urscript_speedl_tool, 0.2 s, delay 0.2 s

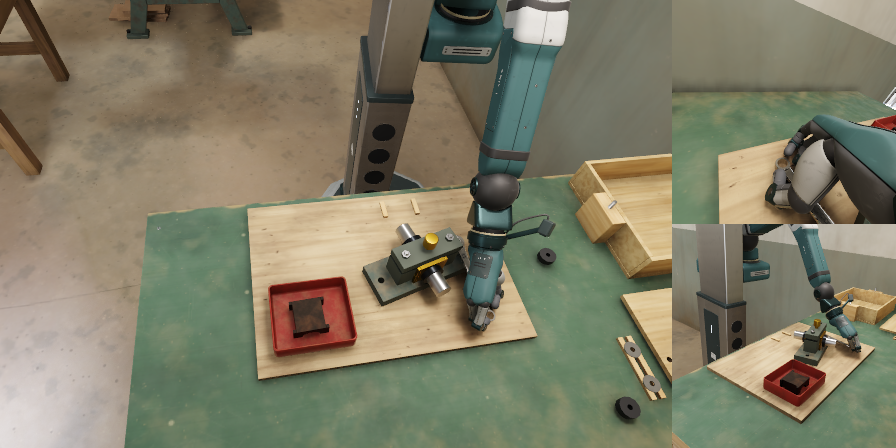R 329 707 300, 39 88 -27, -58 0 -81, 13, tips 17 27 106, 17 67 107, 6 44 74. Base. Camera 725, 5 82 57, 100 -7 0

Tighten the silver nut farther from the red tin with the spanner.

speedl(in_tool([0.000, 0.000, 0.000, 0.00, 0.00, 0.00]), a=5)
rq_move(222)
set_thumb([0.000, 0.000, 0.000])
set_index([0.000, 0.000, 0.000])
set_middle([0.000, 0.000, 0.000])
set_base([0.000, 0.000, 0.00])
